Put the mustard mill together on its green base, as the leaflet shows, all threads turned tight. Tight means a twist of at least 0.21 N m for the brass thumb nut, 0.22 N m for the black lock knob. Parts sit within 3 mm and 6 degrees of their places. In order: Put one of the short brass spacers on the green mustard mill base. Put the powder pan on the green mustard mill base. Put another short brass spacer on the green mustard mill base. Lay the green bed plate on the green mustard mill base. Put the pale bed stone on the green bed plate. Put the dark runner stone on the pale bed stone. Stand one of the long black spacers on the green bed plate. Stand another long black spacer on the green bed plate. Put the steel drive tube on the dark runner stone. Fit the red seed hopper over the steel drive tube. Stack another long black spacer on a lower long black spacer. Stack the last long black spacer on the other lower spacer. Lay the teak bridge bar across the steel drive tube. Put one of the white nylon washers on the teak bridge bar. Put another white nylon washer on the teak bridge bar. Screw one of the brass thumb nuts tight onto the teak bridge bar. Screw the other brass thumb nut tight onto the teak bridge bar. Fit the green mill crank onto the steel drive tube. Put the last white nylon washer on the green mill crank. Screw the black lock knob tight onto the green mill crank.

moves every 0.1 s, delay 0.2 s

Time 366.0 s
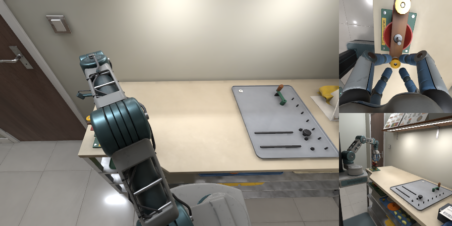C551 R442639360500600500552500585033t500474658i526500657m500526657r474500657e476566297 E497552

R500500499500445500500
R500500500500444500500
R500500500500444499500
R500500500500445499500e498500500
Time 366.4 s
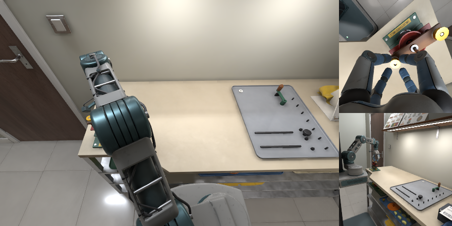C551 R442639360499600500472500596034t500473657i526500657m500527657r474500657e477565297 E497552

R500499500500445500500
R501500500500444500500
R501500500500444500500e500500500
R500500500500445500500
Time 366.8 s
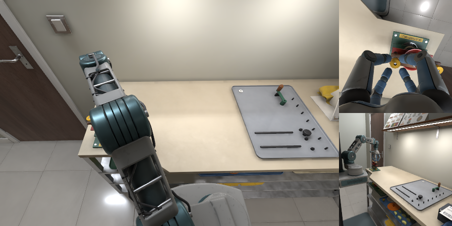C551 R441639360500600500410500544034t500473657i526500657m500527657r474500657e476564297 E497552

R500499499500445500500
R500500500500444500500
R500500500500444500500
R500500500500444500500e500501499
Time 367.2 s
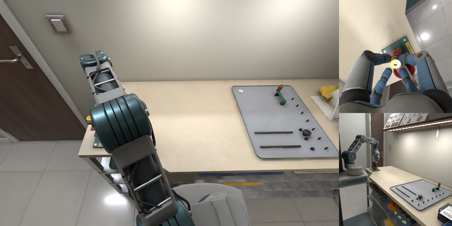C551 R442639360500600500407500463034t500473657i526500657m500527657r474500657e477564297 E497552

R500500501501445500500
R500500500501445500500
R501500500500444500500
R501499500500448500500
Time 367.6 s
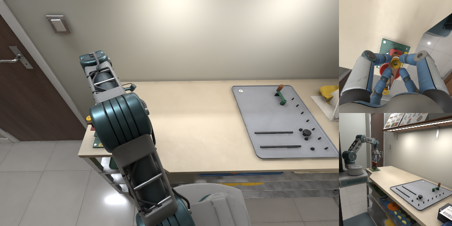C551 R441639360500600500465500406034t500473657i526500657m500527657r474500657e477563297 E497552

R500499500500468500500e500501499
R500500499500488500500
hold
hold
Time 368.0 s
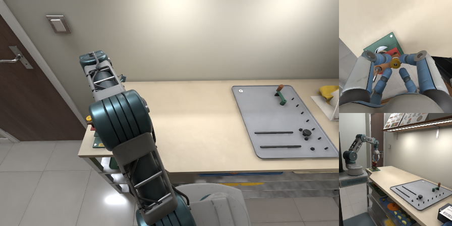C551 R442639360500600500533500406034t500473657i526500657m500527657r474500657e477562298 E497552

hold
hold
hold
hold
R500501500
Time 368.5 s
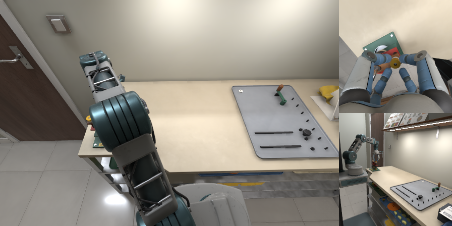C551 R442639359500600500535500406034t500473657i526500657m500527657r474500657e477562297 E497552

hold
R500500500
hold
R500501500t500505500i496500500m500495500r505500500
R500504500
R500504500500513500500t500505500i496500500m500495500
R500502500500535500500t500502499m500498499r502500499
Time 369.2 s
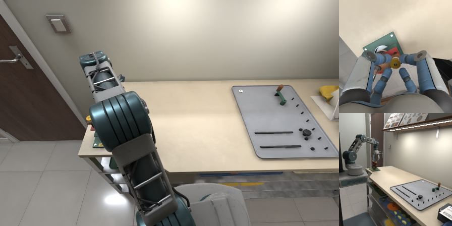C551 R442639360500600500535500406032t500474658i525500657m500526657r475500657e477562298 E497552

R501501500500550500500t500505498i493500497m500492497r507500497
R501500500500555500500t500508496i487500494m500487494r513500494e499504500
R500500500500556500500t500509496i486500493m500486493r515500493
R500499500500556500500r514500493
